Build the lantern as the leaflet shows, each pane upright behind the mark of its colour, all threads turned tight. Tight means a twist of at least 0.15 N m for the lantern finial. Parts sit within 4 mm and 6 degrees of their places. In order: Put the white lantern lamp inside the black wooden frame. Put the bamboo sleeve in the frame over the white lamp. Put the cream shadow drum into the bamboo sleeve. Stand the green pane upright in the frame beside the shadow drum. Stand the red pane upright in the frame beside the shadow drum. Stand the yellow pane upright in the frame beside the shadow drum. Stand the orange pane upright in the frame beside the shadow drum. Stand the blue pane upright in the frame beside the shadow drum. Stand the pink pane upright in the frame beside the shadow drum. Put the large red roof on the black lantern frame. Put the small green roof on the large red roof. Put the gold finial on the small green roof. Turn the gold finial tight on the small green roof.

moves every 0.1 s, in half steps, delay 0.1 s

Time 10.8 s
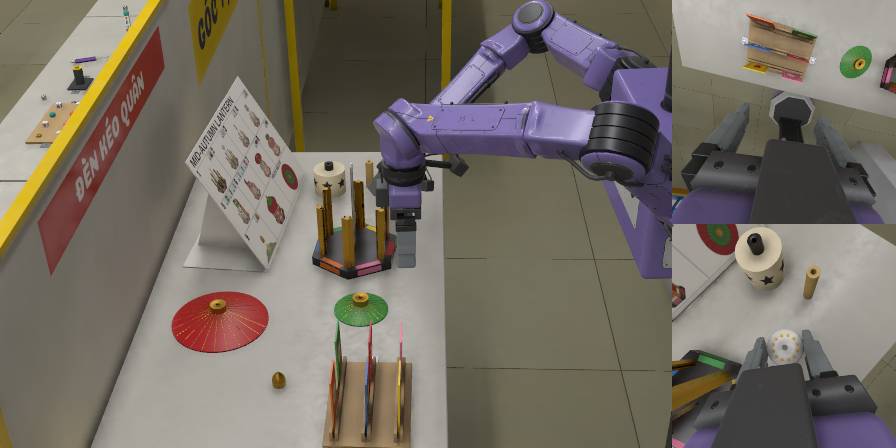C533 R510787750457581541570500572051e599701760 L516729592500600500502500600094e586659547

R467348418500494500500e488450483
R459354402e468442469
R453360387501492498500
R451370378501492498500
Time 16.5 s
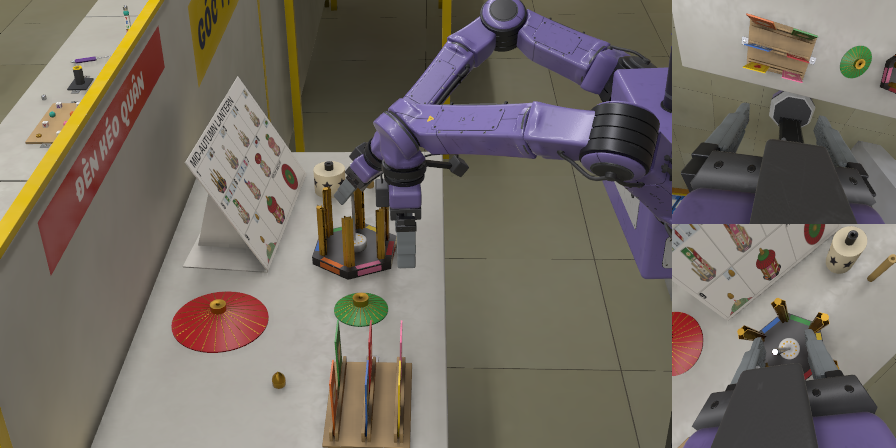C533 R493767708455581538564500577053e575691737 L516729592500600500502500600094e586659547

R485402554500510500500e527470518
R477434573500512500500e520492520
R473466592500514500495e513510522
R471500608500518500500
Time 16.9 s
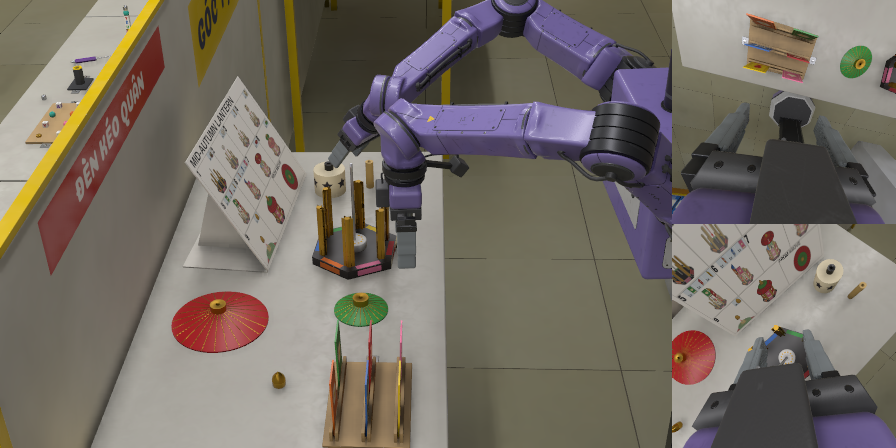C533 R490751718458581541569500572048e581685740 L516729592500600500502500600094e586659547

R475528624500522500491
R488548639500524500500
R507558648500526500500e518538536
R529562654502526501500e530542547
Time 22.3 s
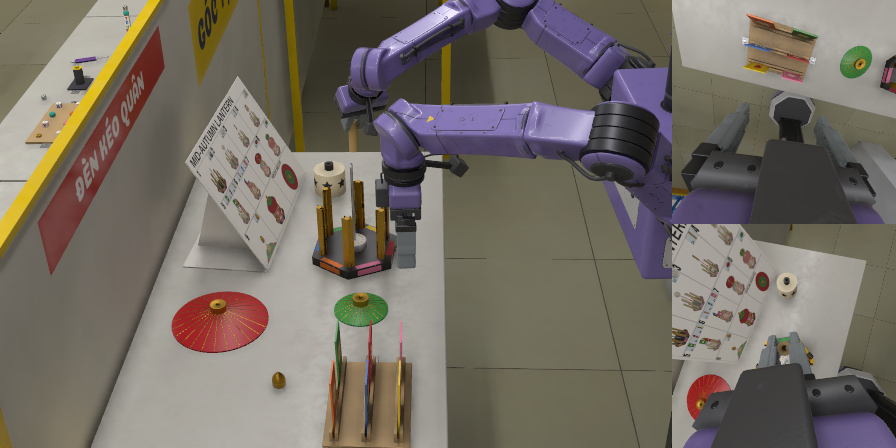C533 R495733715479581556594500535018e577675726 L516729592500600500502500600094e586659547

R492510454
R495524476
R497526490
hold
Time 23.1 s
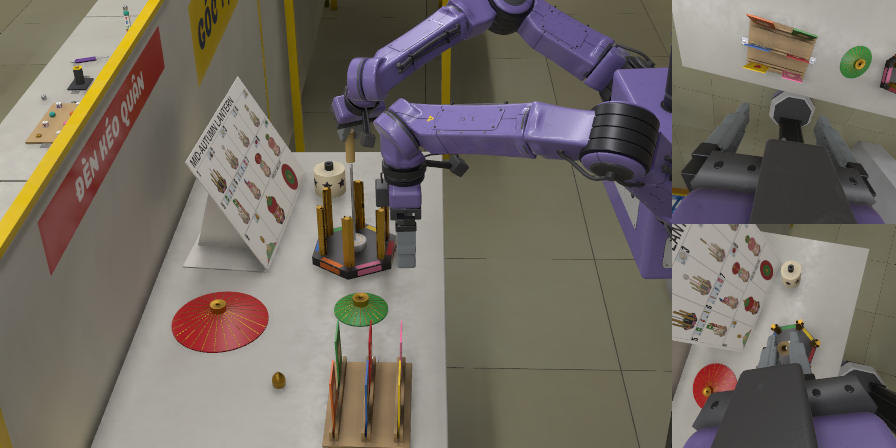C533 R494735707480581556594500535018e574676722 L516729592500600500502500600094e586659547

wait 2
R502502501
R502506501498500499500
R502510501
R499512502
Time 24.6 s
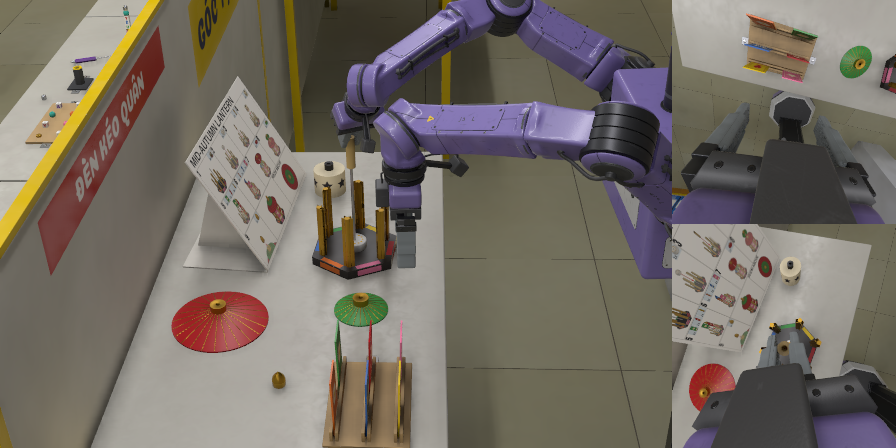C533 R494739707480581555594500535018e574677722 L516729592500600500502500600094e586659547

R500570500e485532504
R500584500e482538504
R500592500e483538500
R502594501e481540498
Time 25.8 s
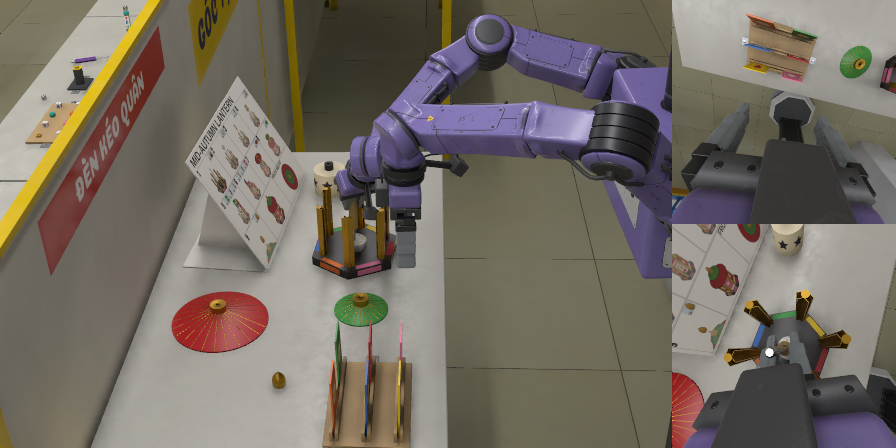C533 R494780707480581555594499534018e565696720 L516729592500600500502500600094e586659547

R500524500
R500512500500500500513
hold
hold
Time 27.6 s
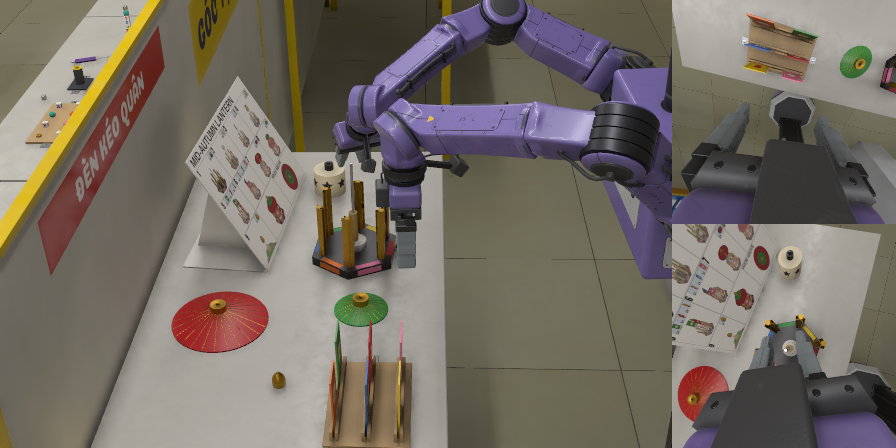C533 R494748710480581555594500535034e572681724 L516729592500600500502500600094e586659547

R477512618500484500504e527526570
R472538644502478501500e531538581
R468554656502472501504e535550584
R467564658502468501500e537558580
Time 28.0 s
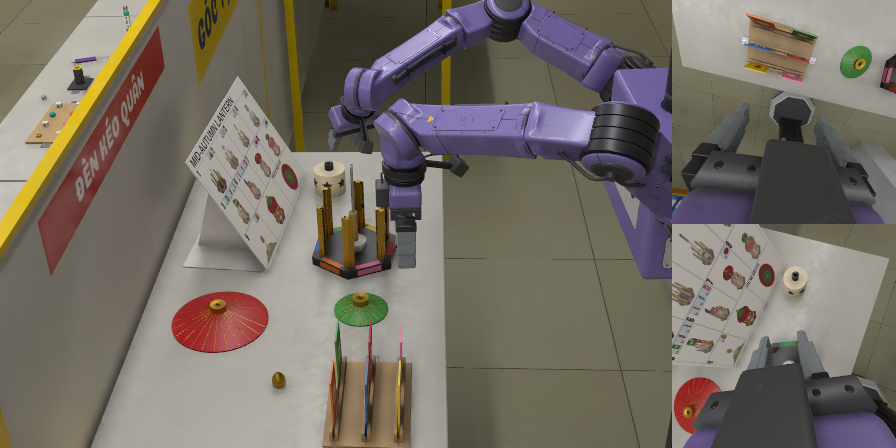C533 R490750727475581553590500543042e576684733 L516729592500600500502500600094e586659547

R466570655500466500500
R469576652500466500500
R469578647502466501500
R472580637502470501500
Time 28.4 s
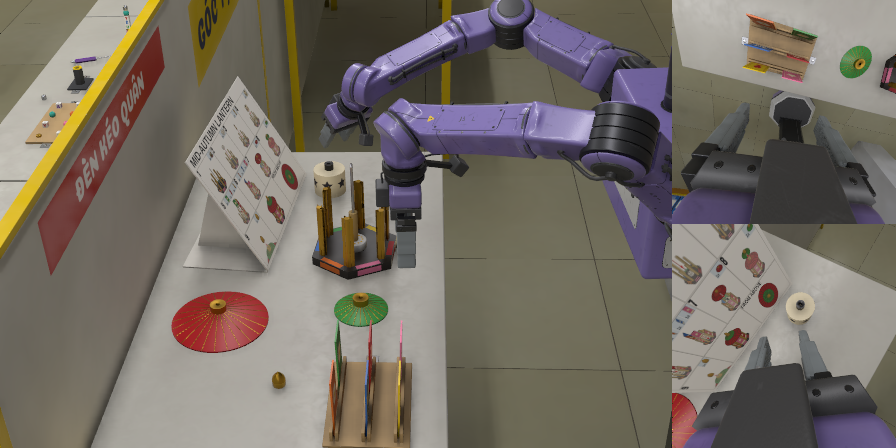C533 R484763755465581546579500561042e582695746 L516729592500600500502500600094e586659547

R476578622500474503500e507558520
R481574596500482503500e498556509
R486566572500486503500
R489554544
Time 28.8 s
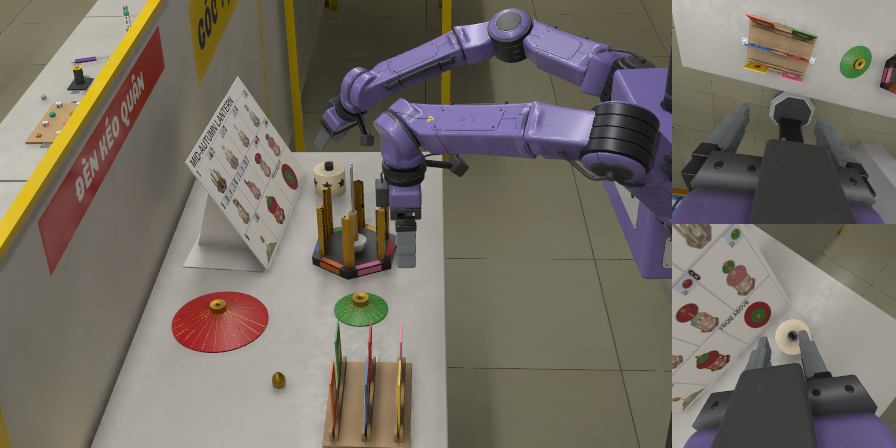C533 R480776773459581542572500570042e582704748 L516729592500600500502500600094e586659547

R495542524
R497526508
R499514502
hold
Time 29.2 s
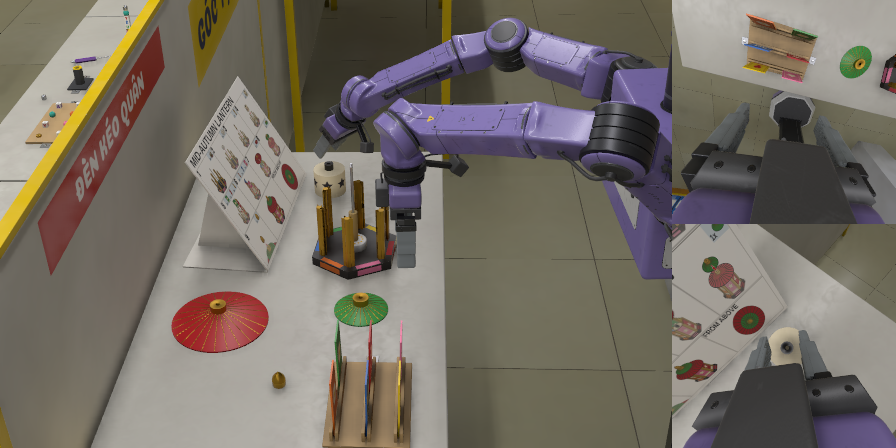C533 R479781776458581541570500571042e581707747 L516729592500600500502500600094e586659547

hold
hold
R500520500
R500540500
R501552498
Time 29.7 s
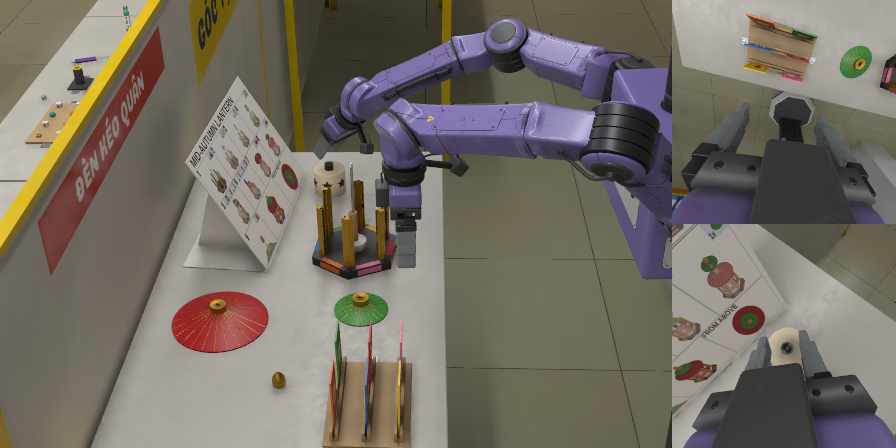C533 R479783776458581541570500571042e580709747 L516729592500600500502500600094e586659547

R500548500
R501530498
hold
hold
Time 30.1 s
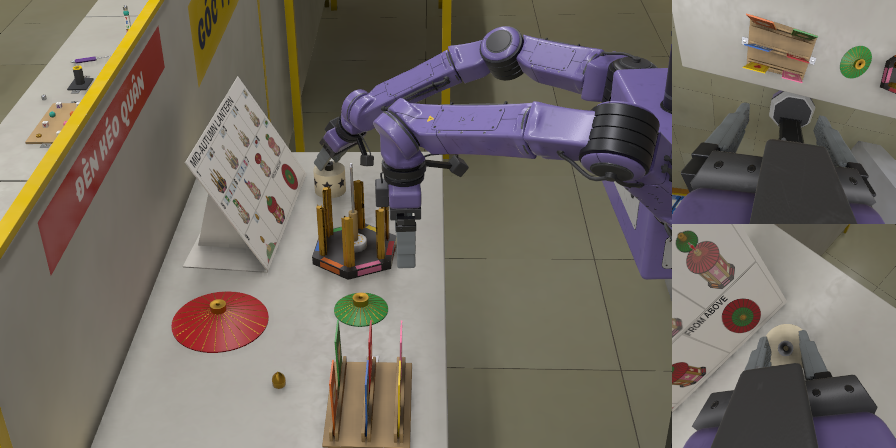C533 R479790776458581541570500571042e579711745 L516729592500600500502500600094e586659547

hold
R500500500
R499500502500500500474
hold
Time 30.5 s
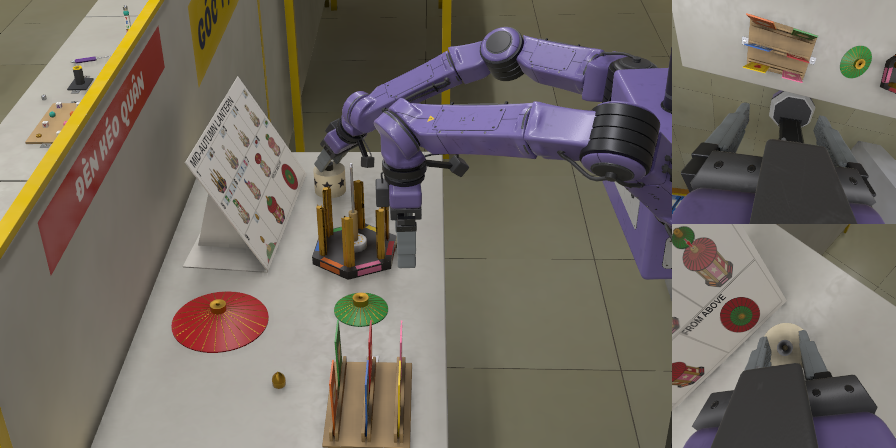C533 R480790776458581541570500571037e579711745 L516729592500600500502500600094e586659547

R500500500
hold
R501500498500500500494
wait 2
R500478497
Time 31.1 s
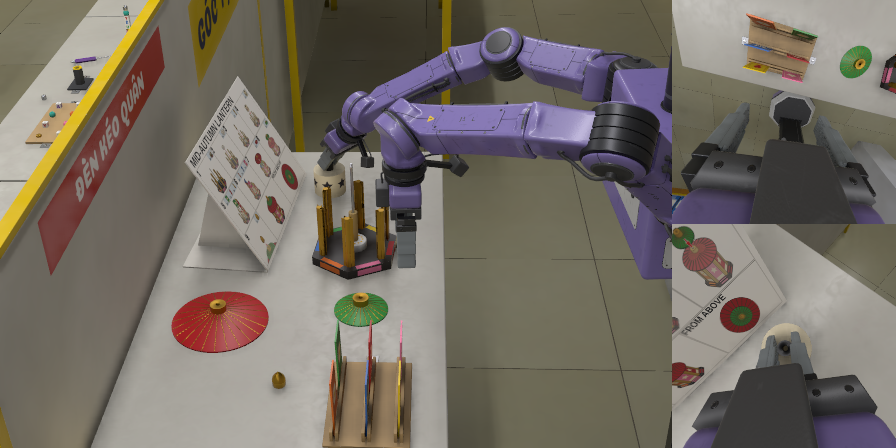C533 R479790776458581541570500571021e579711745 L516729592500600500502500600094e586659547

R500454493
R505420476e523458522
R511396456e532446527
R514378428500498500500e535438526
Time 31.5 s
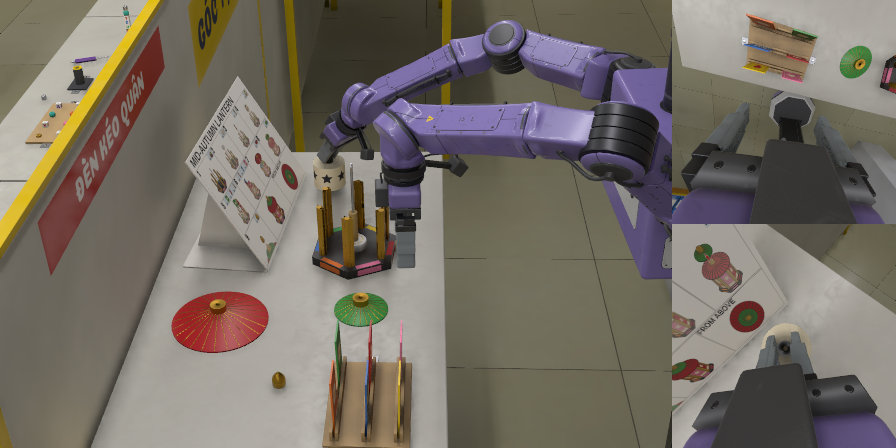C533 R480780773458581541570500571021e582706748 L516729592500600500502500600094e586659547

R518368406500496500500e534434521
R521370388501494498500e530436513
R524376375e520442503
R526382369500494497500
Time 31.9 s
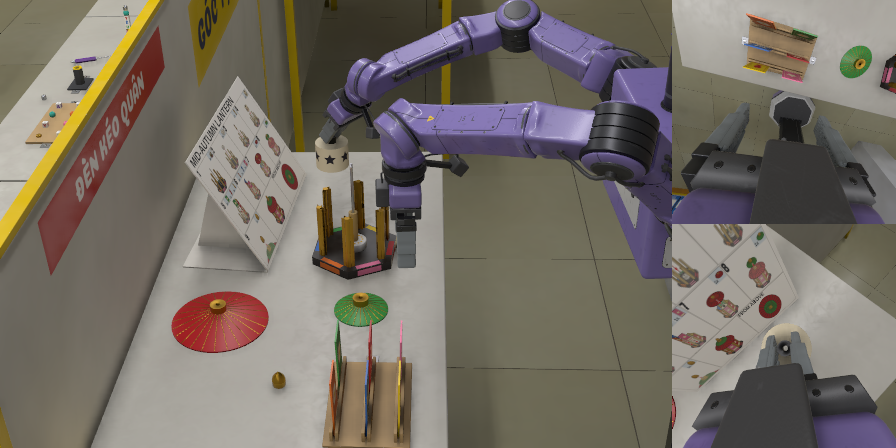C533 R483759757457581540568500573021e587696751 L516729592500600500502500600094e586659547

R526386362498494499500
R527390360500494500500
R528394356500494500500
R529402359e488440459
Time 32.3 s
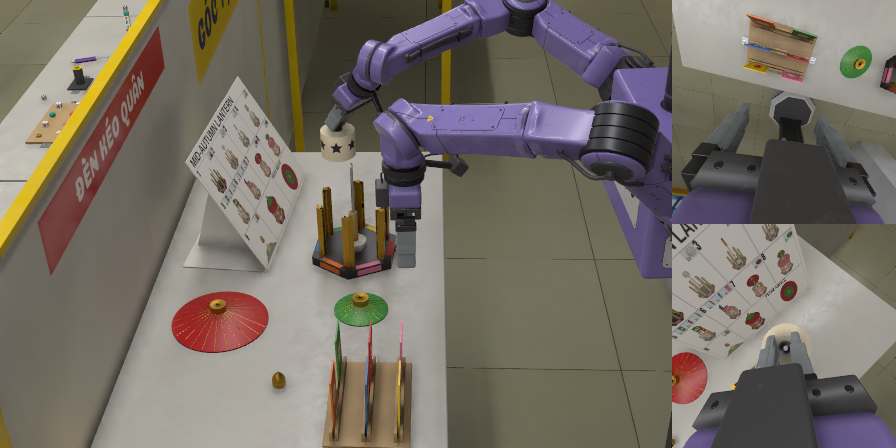C533 R488741735455581539566500575021e588686748 L516729592500600500502500600094e586659547

R528410363500496497500e485446454
R525428376e482456454
R521450393
R516486419500498500500
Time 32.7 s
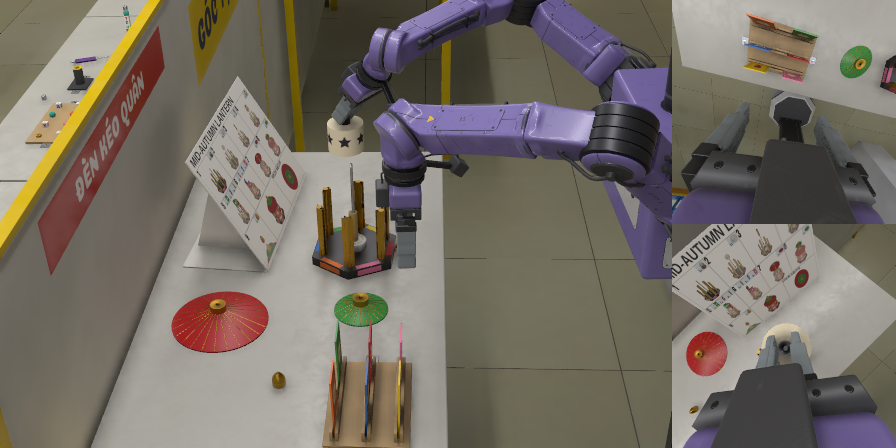C533 R492728714455581538565500576021e585678741 L516729592500600500502500600094e586659547

R510522443
R506558469
R502580487e484522498
R501584498e485528504
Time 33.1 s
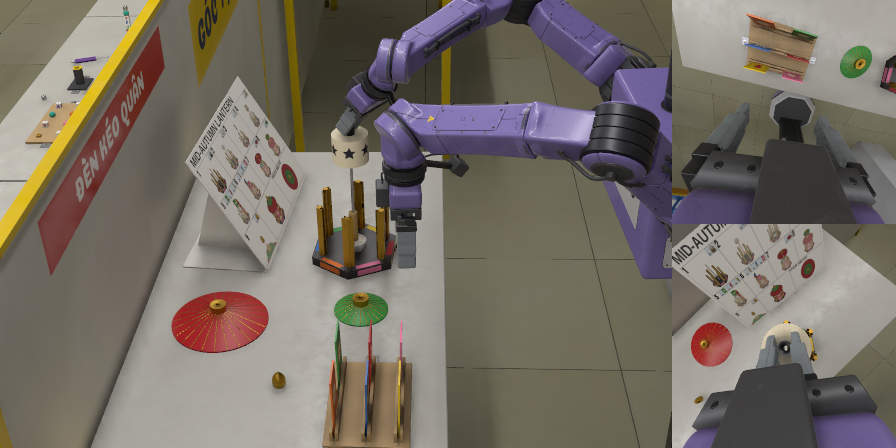C533 R493735707455581538564500577021e583678738 L516729592500600500502500600094e586659547

R500570500e486528505
R500550500
R501534498
hold
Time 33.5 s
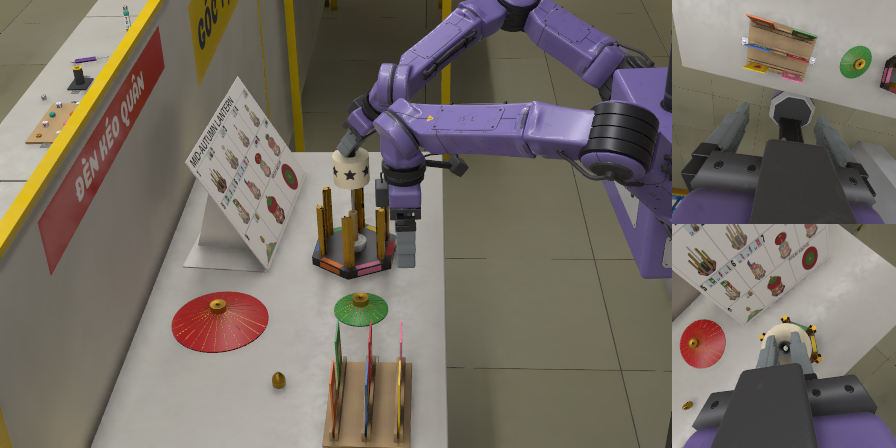C533 R493745707455581538564500577021e581681738 L516729592500600500502500600094e586659547

hold
hold
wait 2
R500502500
hold
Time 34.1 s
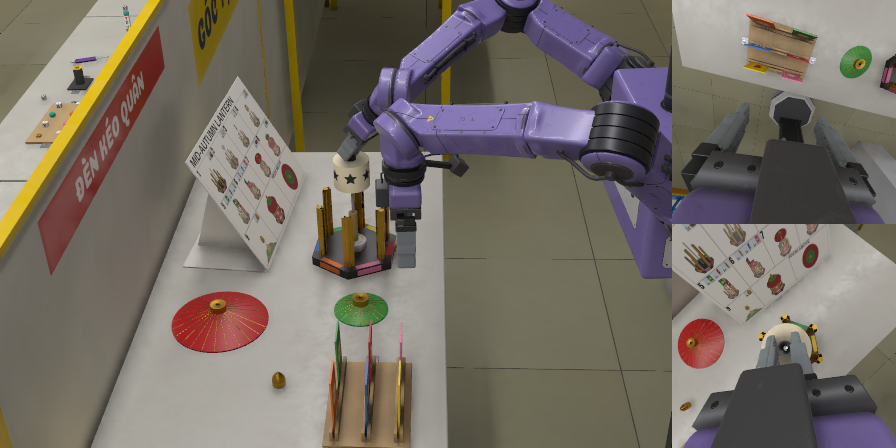C533 R493746707455581538564500577021e581682738 L516729592500600500502500600094e586659547

R500506500
R502508501
R502512501
R502512501
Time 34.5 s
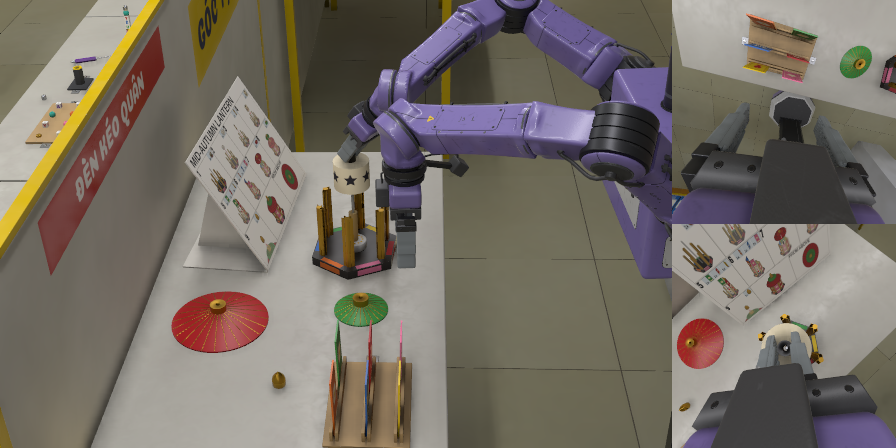C533 R493747707455581538564500577021e580682738 L516729592500600500502500600094e586659547

R500512500
R500510500
R500508500
hold
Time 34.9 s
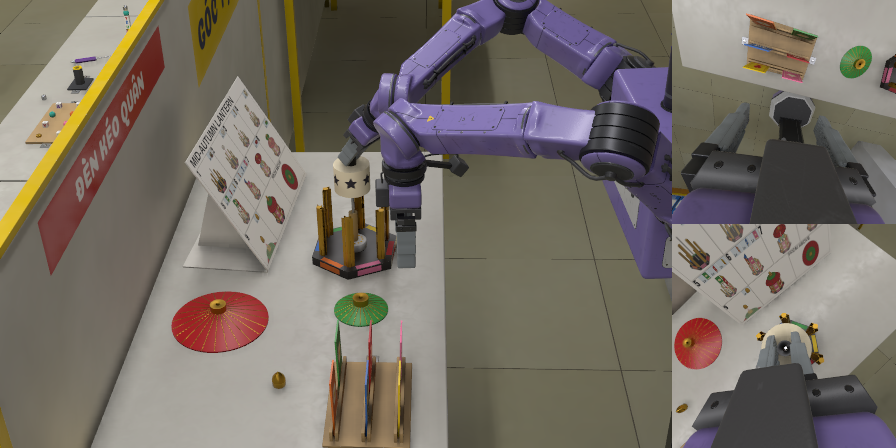C533 R493749707455581538564500577021e580682738 L516729592500600500502500600094e586659547

R500502500
hold
hold
R500520500
R500542500
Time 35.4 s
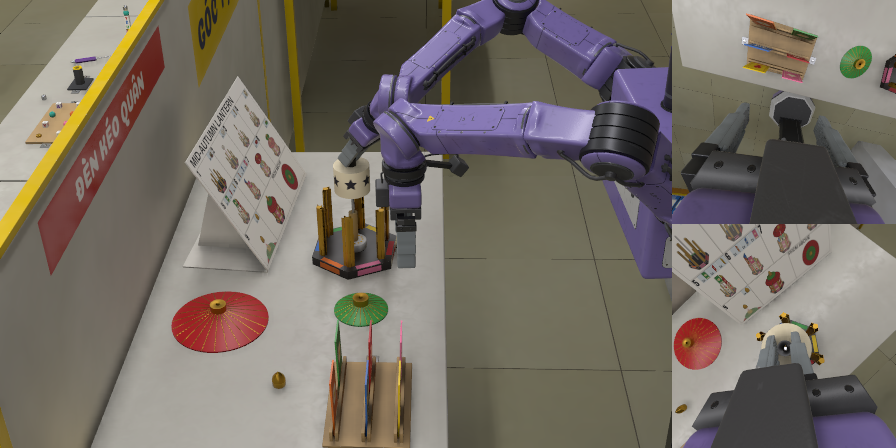C533 R493749707455581538564500577021e580683738 L516729592500600500502500600094e586659547

R500566500e484526495
R500580500e482534497
R500586500e481538496
R500588500e480536493
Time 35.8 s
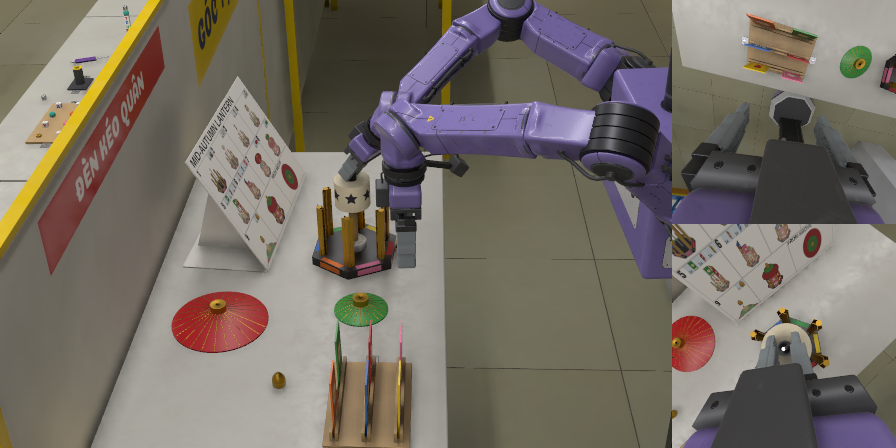C533 R493761707455581538564500577021e577687737 L516729592500600500502500600094e586659547

R501582498e482532491
R501574498e483532492
R502558501
R502542501
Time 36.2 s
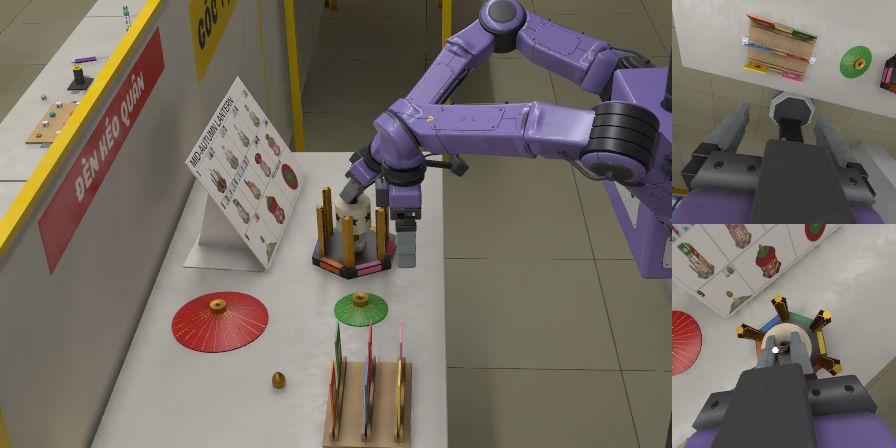C533 R493774707455581538564500577021e574693736 L516729592500600500502500600094e586659547

hold
R501510498500500500513
hold
hold
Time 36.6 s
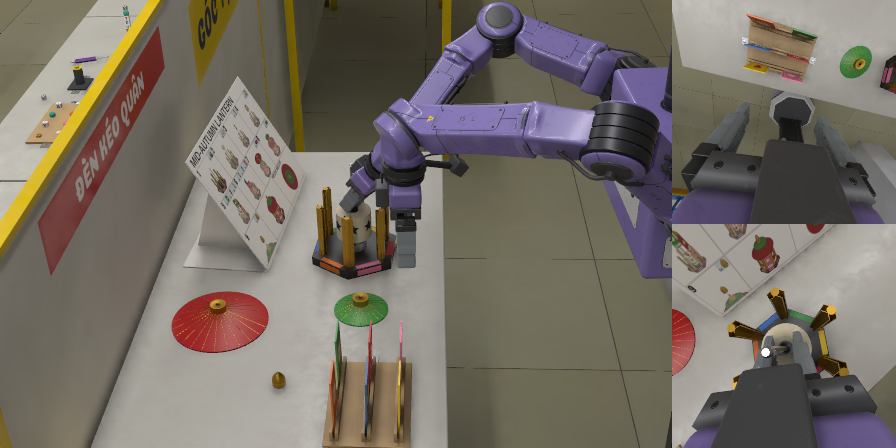C533 R493777707455581538564500577034e574694735 L516729592500600500502500600094e586659547

hold
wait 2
R500474500
R500446500
R500410500e520464513
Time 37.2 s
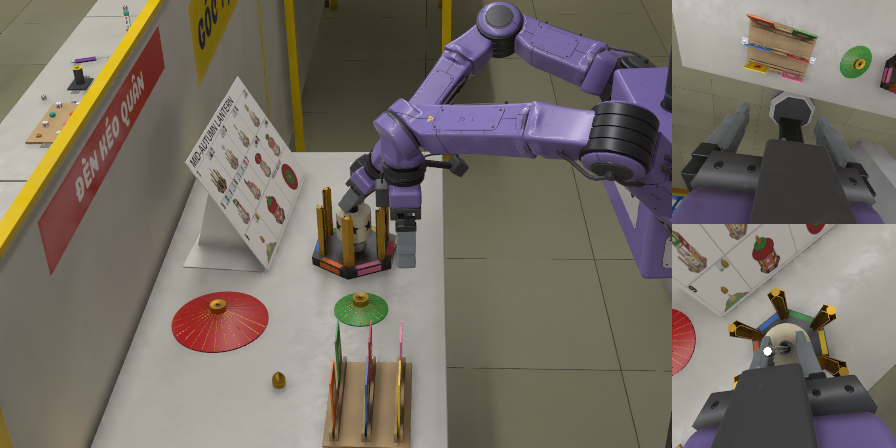C533 R493774707455581538564500577034e574692736 L516729592500600500502500600094e586659547

R500388500e526456515
R502374501e529454514
R504376501e528454509
R516398499
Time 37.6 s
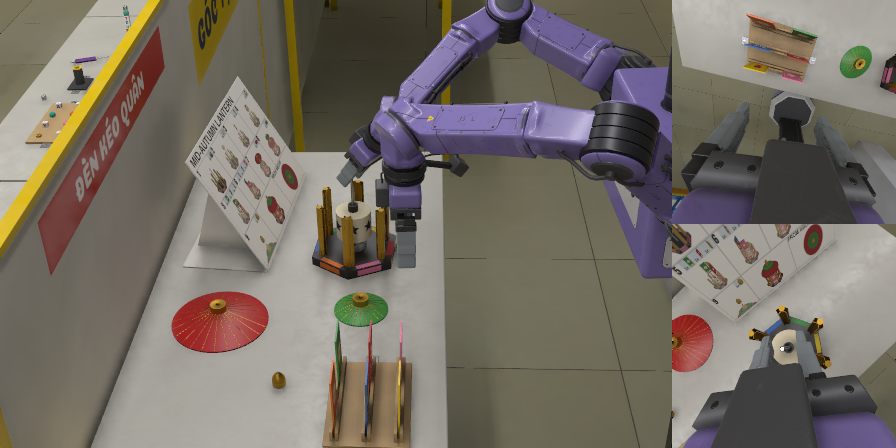C533 R493755707455581537564500577034e579685738 L516729592500600500502500600094e586659547

R531430498
R556482495
R576528495500498500500e530498533
R584558495e528512539
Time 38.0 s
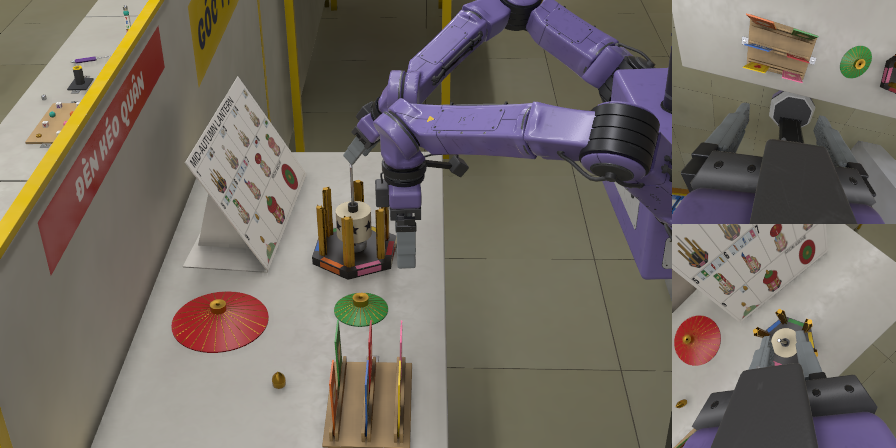C533 R501748706454581537564500577034e584681741 L516729592500600500502500600094e586659547

R578564496500496500500
R560554497
R544540498
R524522498
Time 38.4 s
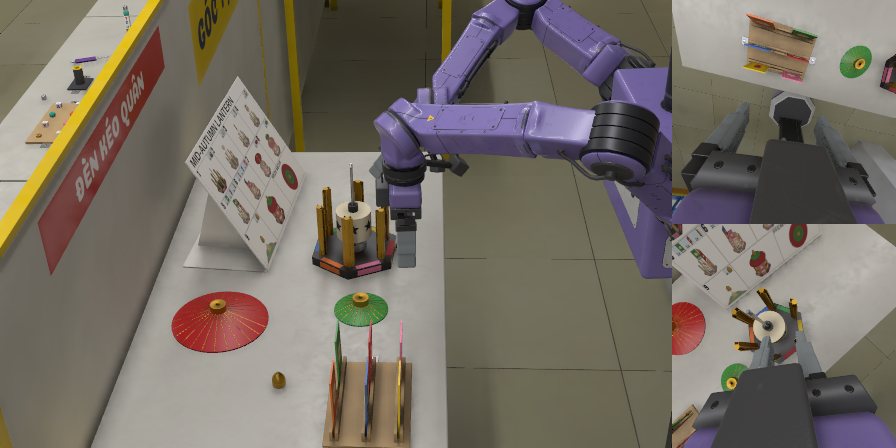C533 R512758706454581537562500578034e587683746 L516729592500600500502500600094e586659547

hold
hold
hold
hold
B500500506
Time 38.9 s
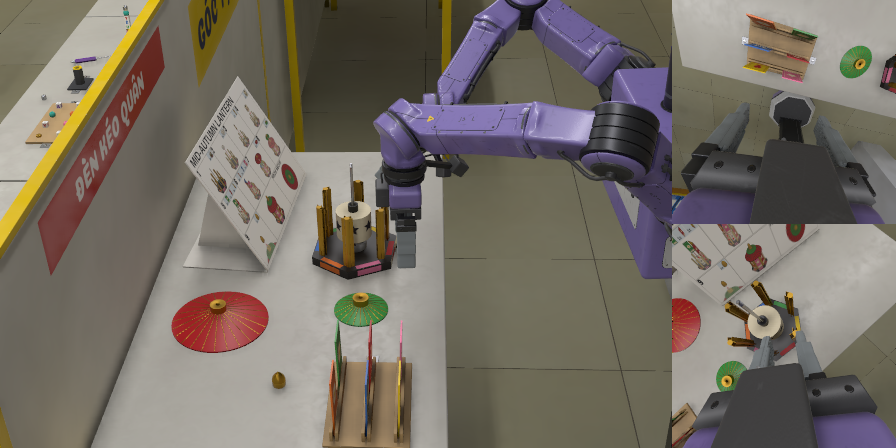C533 R513759706454581537562500578034e587684746 L516729592500600500502500600094e586659547

B501500516
B503500530
R499498494 L501500496 B504500541
B505500552
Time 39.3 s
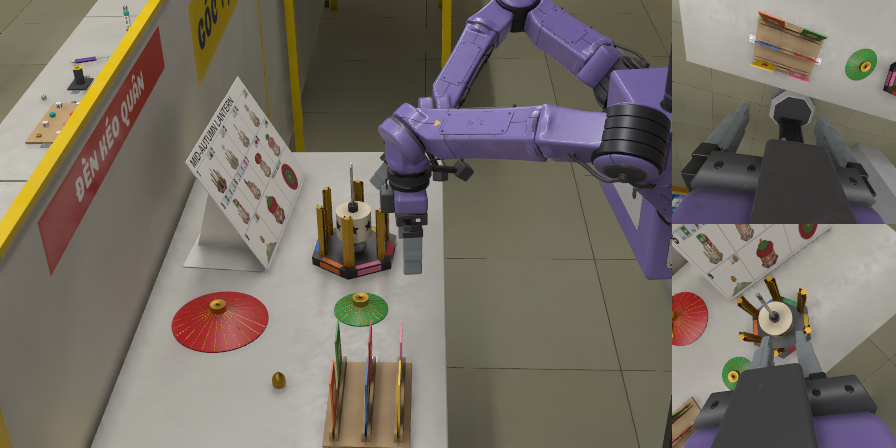C533 R507759696451581533556500583034e578684742 L519729583500600500495500600094e592659543

L499502494 B505500561
B506500569
R501500498 L502500497 B506500575
B507501579
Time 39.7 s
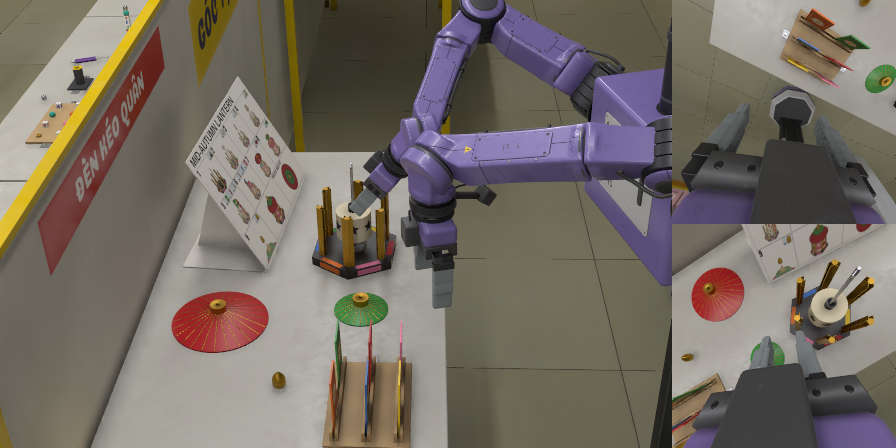C533 R496759667446581523540500592034e557683726 L529729558500600500476500597094e608659533

R500500497 B507501582
B508501583
B507501581
B507501578
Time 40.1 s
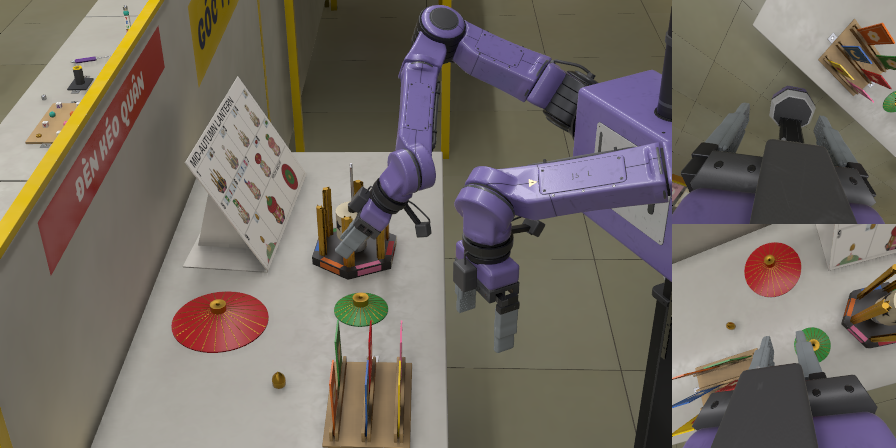C533 R489759630442581510517500598034e535683701 L547729532500600500454500589094e630659526

B506500573
B506500567
B505500558
R500500503 B505500549
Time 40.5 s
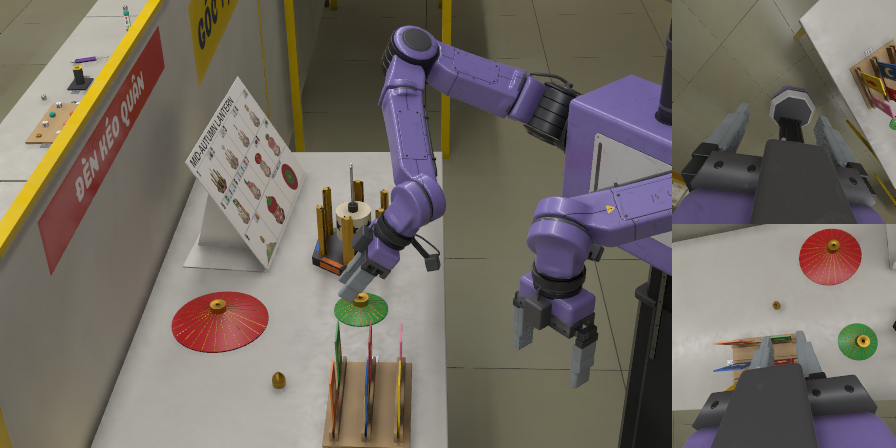C533 R491759599441581499498500600034e522683677 L567729514500600500437500578094e649659524

B503500537
R499500504 L498498503 B502500526
B501500513
R498498506 L496498505
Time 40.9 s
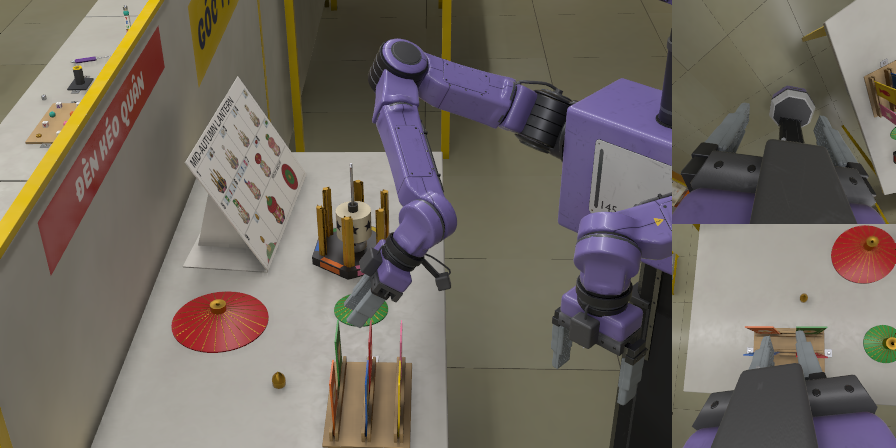C533 R494759586441581494490500599034e518683667 L576729507500600500431499573094e657659525

R499500504
hold
hold
hold
